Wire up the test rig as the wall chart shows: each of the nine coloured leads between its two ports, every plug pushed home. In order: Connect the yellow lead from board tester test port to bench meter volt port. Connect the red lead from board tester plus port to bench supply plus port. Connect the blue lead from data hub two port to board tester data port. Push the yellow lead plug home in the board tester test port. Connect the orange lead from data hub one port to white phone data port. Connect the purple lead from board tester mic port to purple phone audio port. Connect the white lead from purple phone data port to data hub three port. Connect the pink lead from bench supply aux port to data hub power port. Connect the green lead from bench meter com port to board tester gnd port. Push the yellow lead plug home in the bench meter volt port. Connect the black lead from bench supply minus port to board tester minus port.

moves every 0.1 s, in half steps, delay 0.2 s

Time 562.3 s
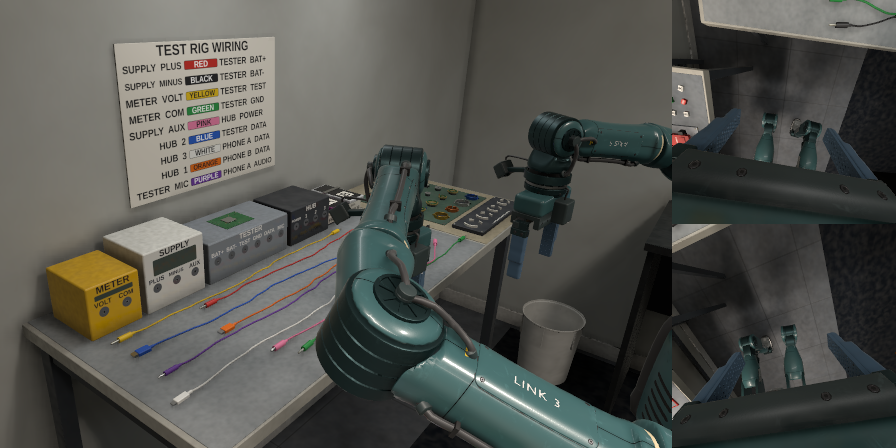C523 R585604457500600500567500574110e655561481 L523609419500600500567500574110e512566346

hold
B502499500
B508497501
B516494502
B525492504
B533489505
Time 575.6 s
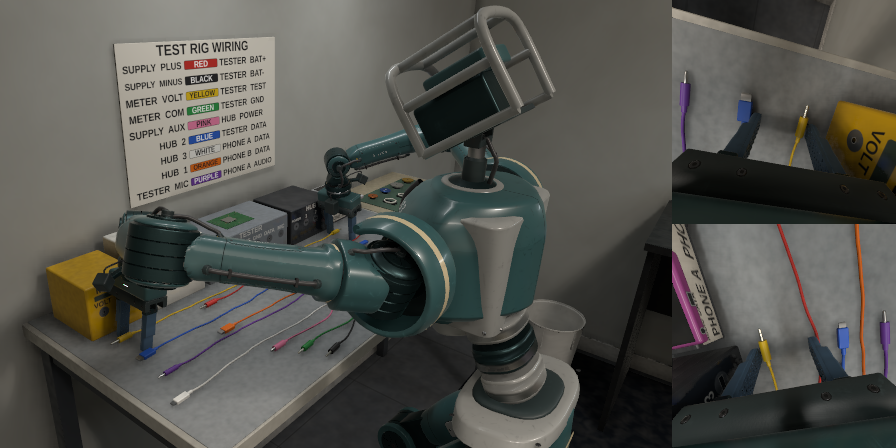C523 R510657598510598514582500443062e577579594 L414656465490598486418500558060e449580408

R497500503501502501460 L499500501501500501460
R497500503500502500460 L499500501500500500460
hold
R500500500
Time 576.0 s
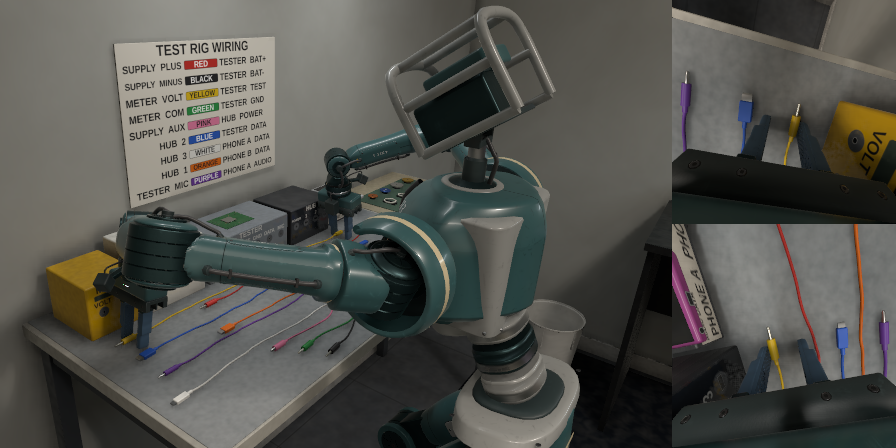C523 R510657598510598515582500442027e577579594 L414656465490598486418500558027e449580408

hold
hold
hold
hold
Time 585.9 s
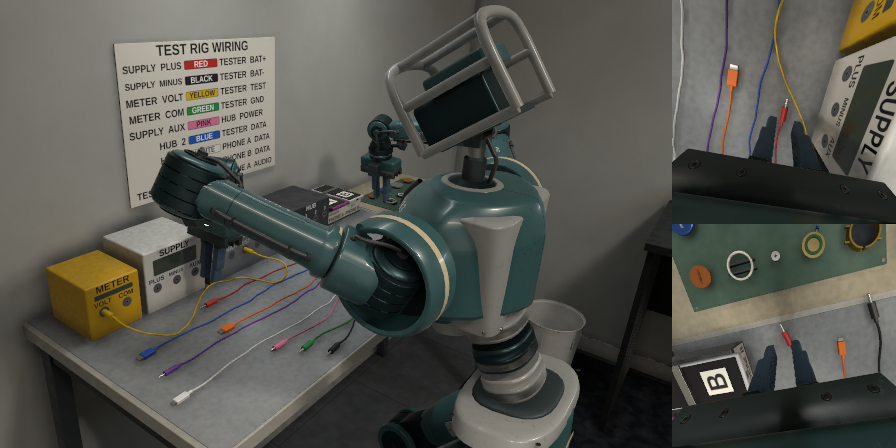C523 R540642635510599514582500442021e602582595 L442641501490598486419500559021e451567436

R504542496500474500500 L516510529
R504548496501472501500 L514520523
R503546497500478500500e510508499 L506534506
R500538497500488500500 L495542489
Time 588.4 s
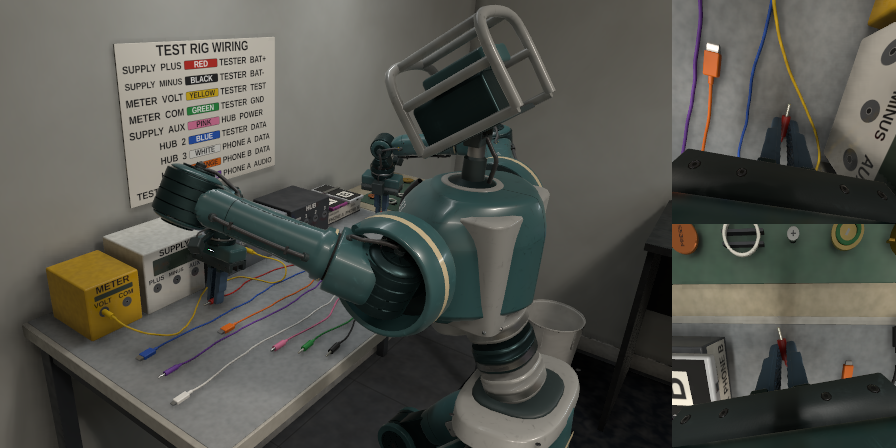C523 R540649634506598516592500462009e605585595 L445654506490599486419500559009e450573443

R500462500 L506438506
R500480500 L500446500
L500464500
L500482500
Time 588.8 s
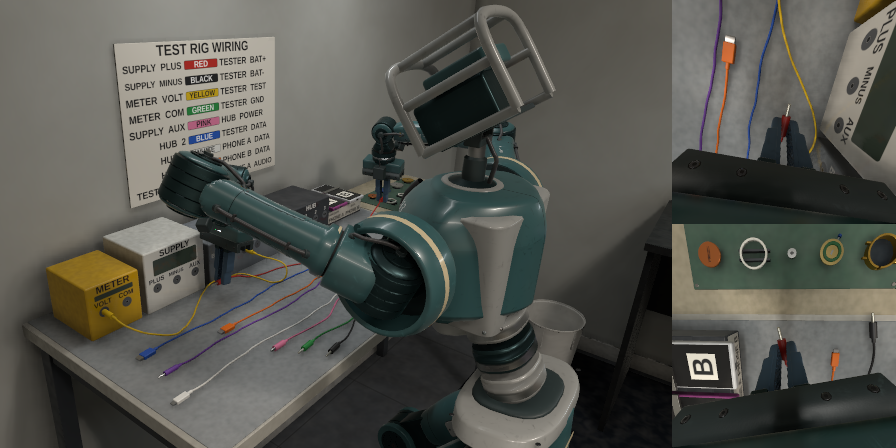C523 R540642634507598516592500462009e606583594 L446643508490599486419500559009e452569443

hold
hold
hold
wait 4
R490500487500494500500 L496500496500510500500
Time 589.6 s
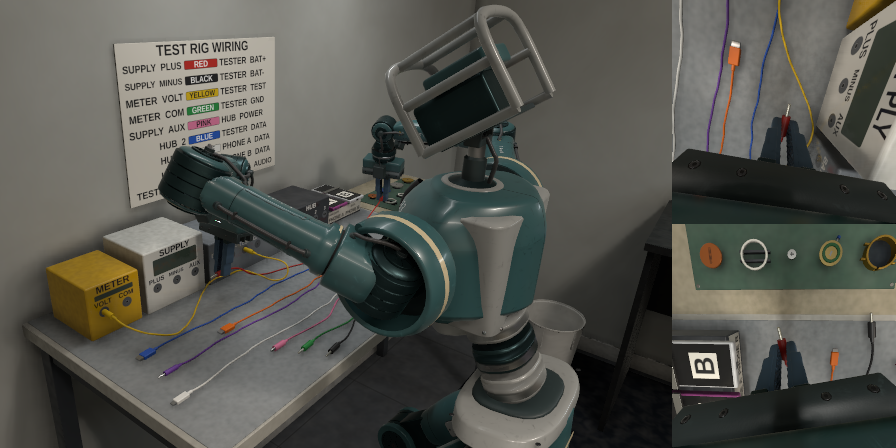C523 R540642634507598516592500462009e606583594 L446641508490599486419500559009e452568443

R478498468500488500500 L492500489500522500500
R457496444500482500500e486486500 L483498480501538501500
R442496423500474500500e473482501 L478494474501552501500e495496460
R431496408500470500500e463482502 L477494470500558500500
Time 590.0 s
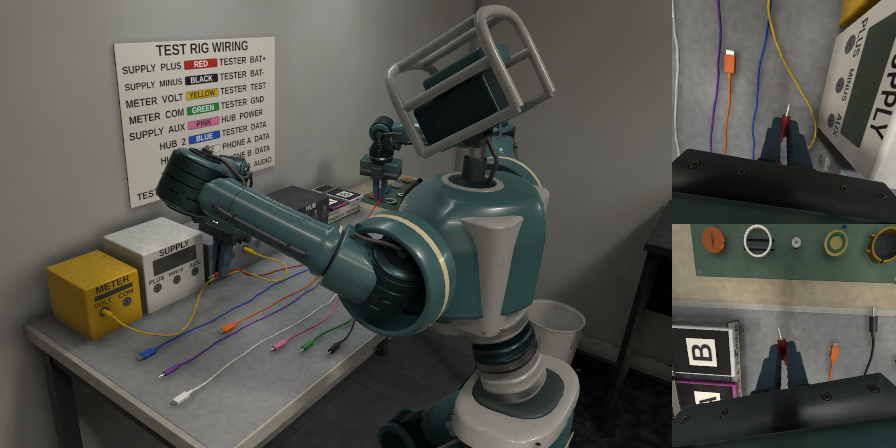C523 R535641627505598517595500469009e604582594 L444641505488599488430500571009e451568439

R428498402500468500500e455484502 L477494470499560501500
R426498400500466500500e445482500 L477496470499560501500
R426496400500466500500e436478497 L478494468500560500500
R424496401500468500500e431478494 L478494468500560500500
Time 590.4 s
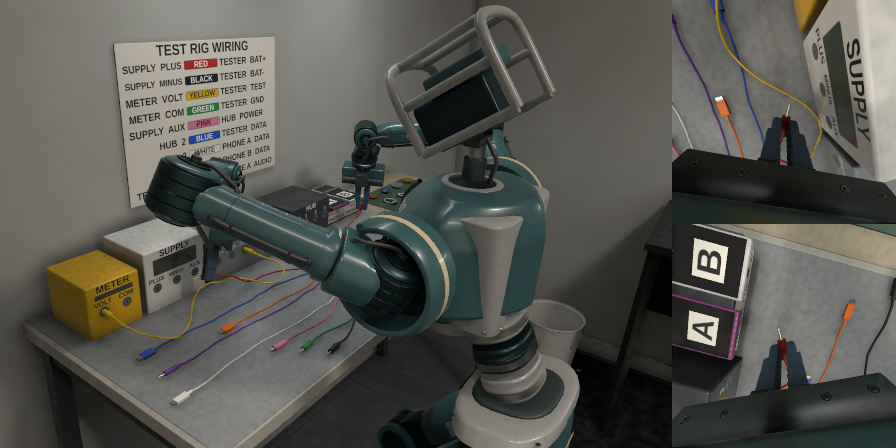C523 R520641607501598518600500493009e594578595 L439640499484598494467500595009e450568429

R424496401499468501500e424480490 L477494470500560500500
R427498401497466500500e420484486 L478494471500560500500
R427496401500466500500e417484480 L478494471500562500500
R424496401500466500500e413484473 L478498471499560501500
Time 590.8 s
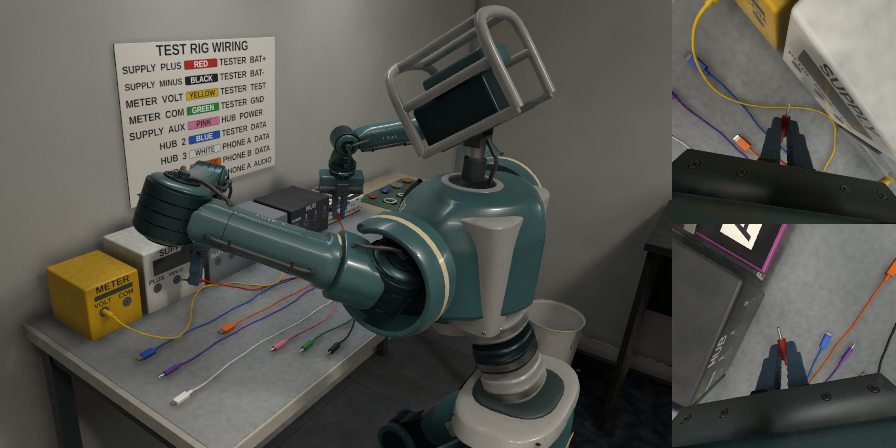C523 R504640585497598517598500518009e578573592 L435639492483599502512500599009e450571417

R424496401500468500500 L476502473500556503500
R427498401500468500500 L475512483500548500500
R426496400499466501500 L473522492500536500500
R424496401499466501500 L476528504500518500500
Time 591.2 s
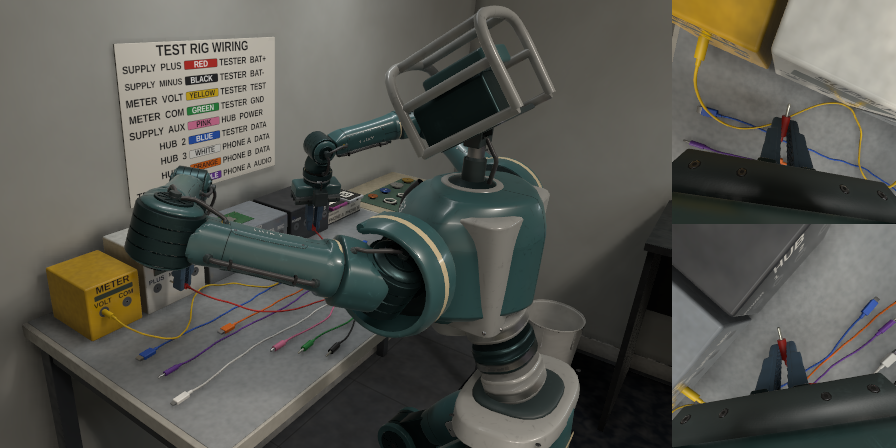C523 R487639563493598516591499541009e558571585 L429639487486599509551500586009e450575409

R424496401500466500500e416498442 L481526510
R426498400500466500500e419498433 L490516507
R426496400500468503500 L497506503
R427496401500468503500
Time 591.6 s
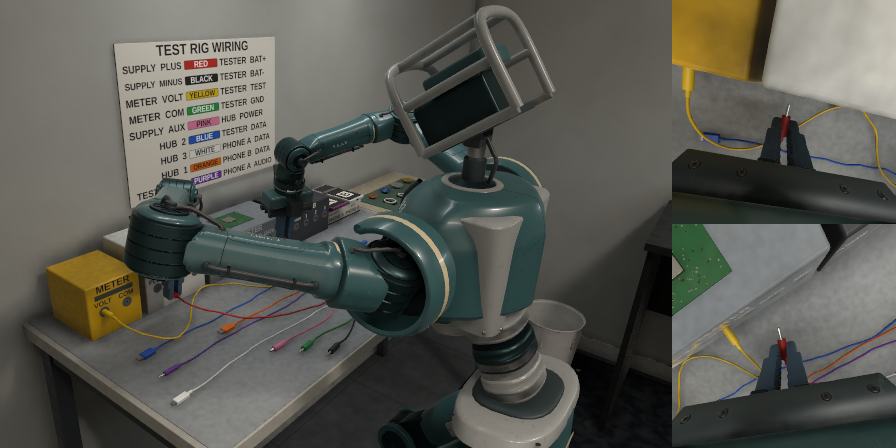C523 R471639541490599514577499563009e540571573 L425644488487599510558500581009e449578410

R428498405500468500500 L500500500500502500500
R435512429500474500500
R443524458499482501500
R459530489
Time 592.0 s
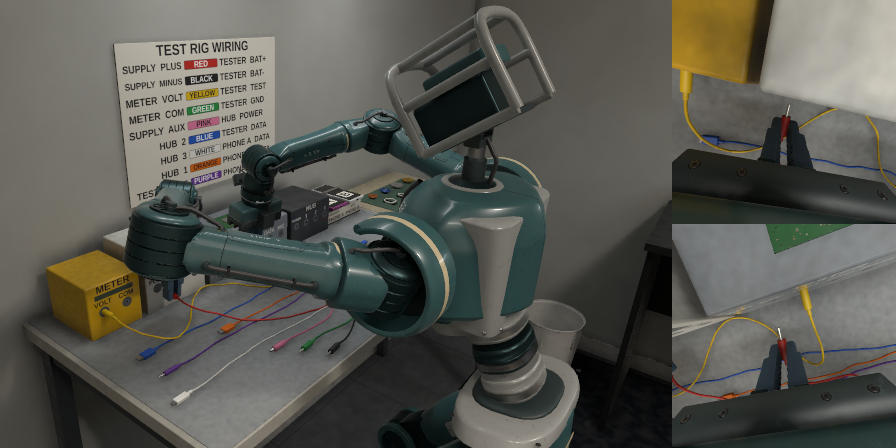C523 R456639521487599511561499579009e525575557 L425645488486599510559500581009e449578410

R476530507501498501500
R490518510
R497506506
hold
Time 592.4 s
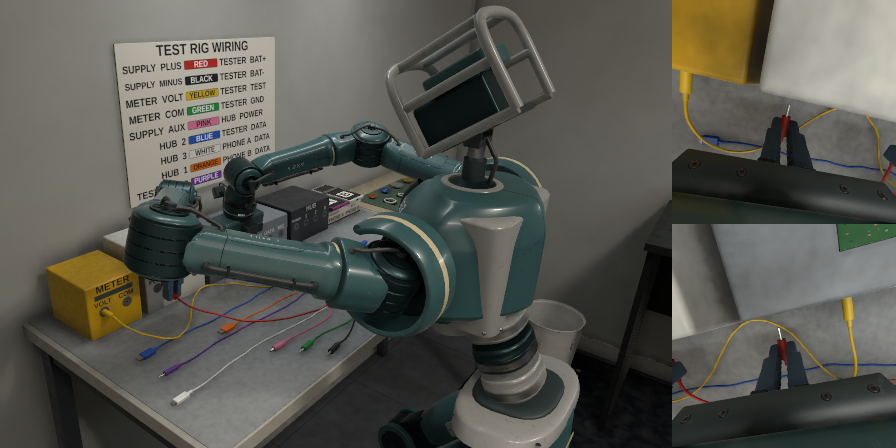C523 R450645520486598510558500581009e522580552 L425645488487599510559500581009e449578410

hold
R493502504 L493500504
R487502510 L487500510
R486502511 L486500511
R489500508499500501500 L489500508
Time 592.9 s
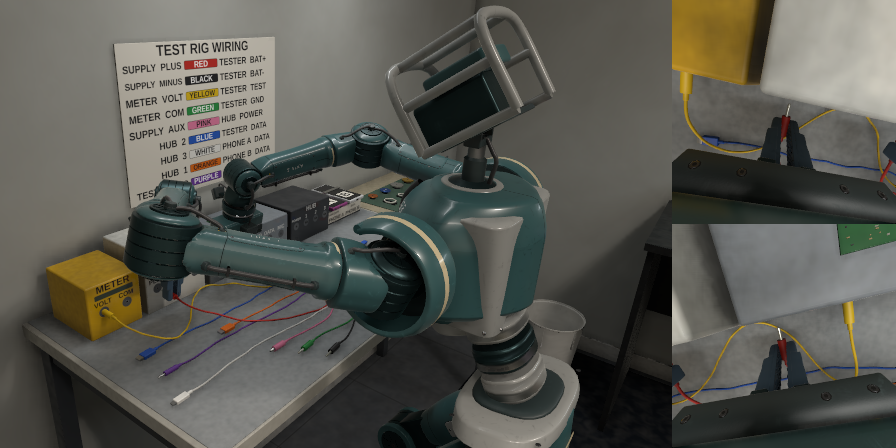C523 R449645521486598511558500581009e521580552 L424644488487599510559500581009e449578411

R486500508 L487500510
R484500510 L486500511
R489500508 L489500508501498501500
hold
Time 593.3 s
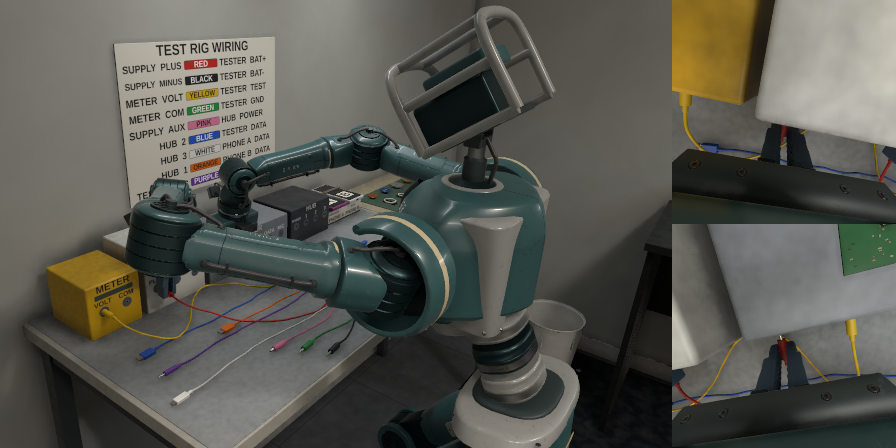C523 R446645523486599510558500581009e520582551 L422645490487599510559500581009e448578414

hold
hold
R491500505 L491500505
R486500511 L487500510
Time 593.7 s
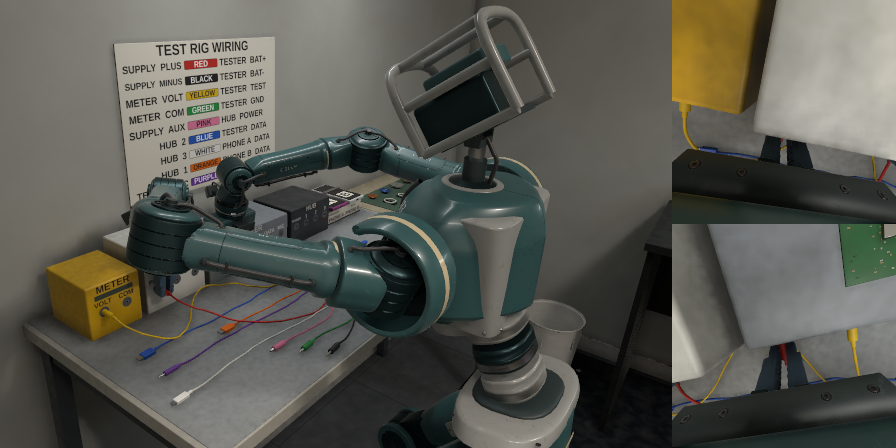C523 R445645524486599510558500581009e520582551 L421645491486599510558500581009e448578414

R480500514 L481500512
R477500517 L477500517e500492517
R478500515 Le500494511
R486500511
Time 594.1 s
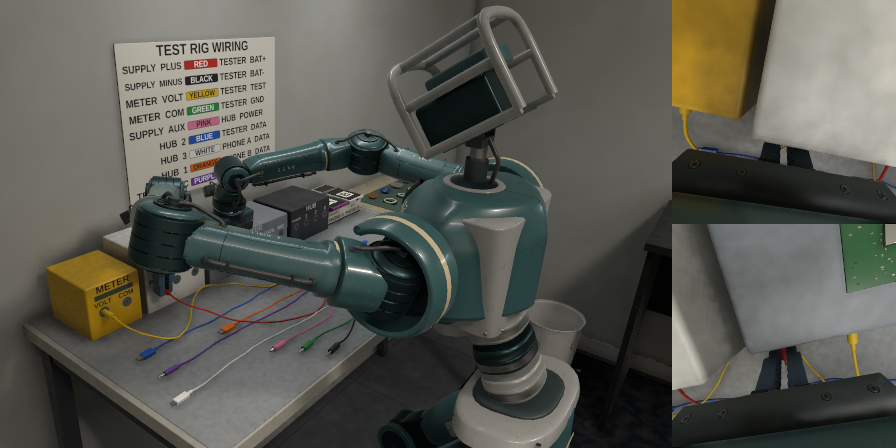C523 R444645525488599509558500581009e519583549 L420644492488599509558500581009e448578417

R493500504 L493500504
R500500500 L501500499
R501500499 L501500499
L501500499
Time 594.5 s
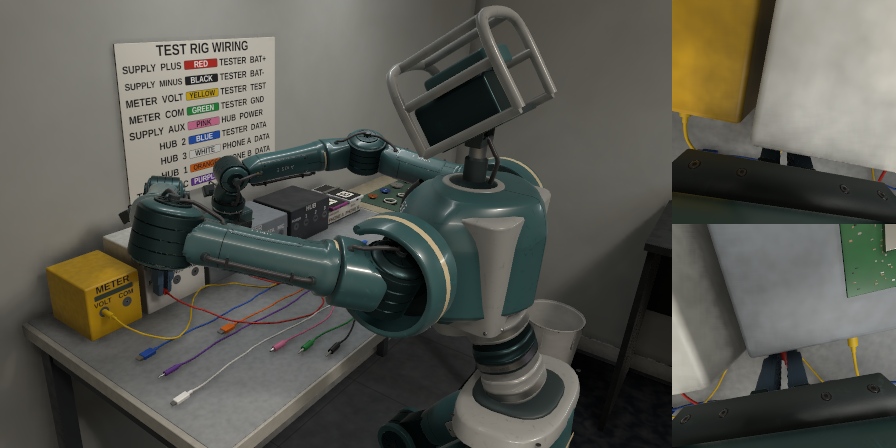C523 R444645525486599510558500581009e520583550 L420645492487599510558500581009e448578416

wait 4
R503498497
hold
hold
R503498497499500499510 L501500499499500499510
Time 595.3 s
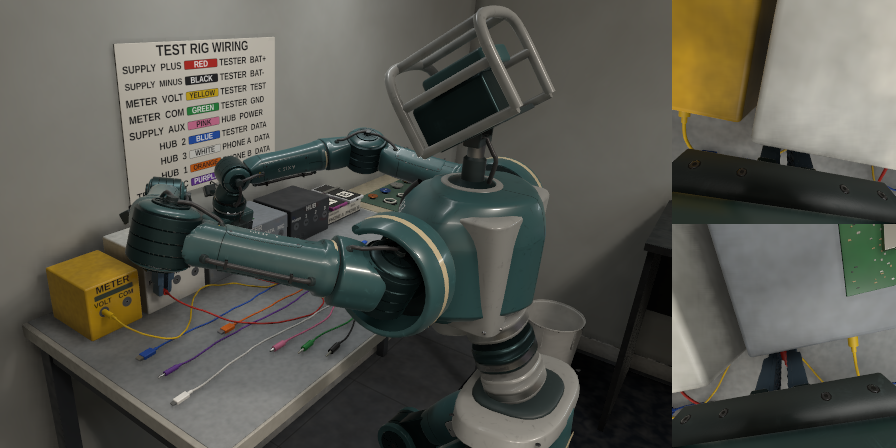C523 R444645525485598510558500581009e520582550 L420645492486598511558500581009e448578415

R503498497499500499509 L501500499499500499509
hold
L500500500
R500498500 L501496499
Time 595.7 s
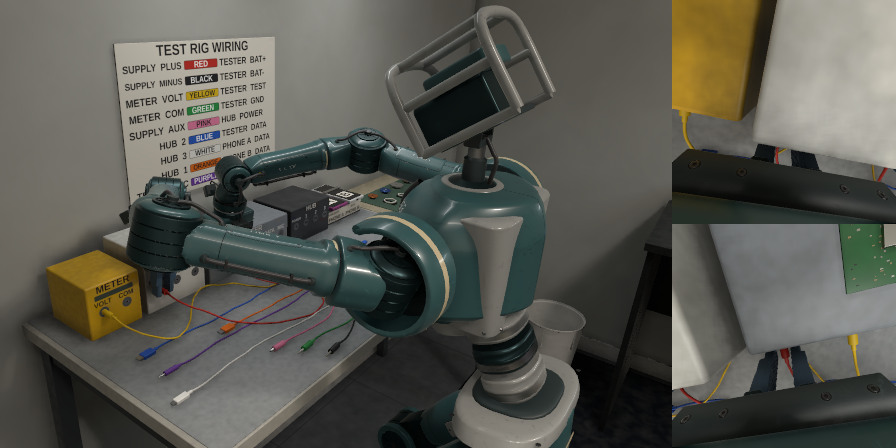C523 R444645524486599509558501581018e520582550 L420645492487599510558500581018e448578415

R503484497 L503484497
R510468496500502500505 L506470492500498500509
R532460505500518500500 L502460470500484500500
R552462517500534500500 L494458445500468500500
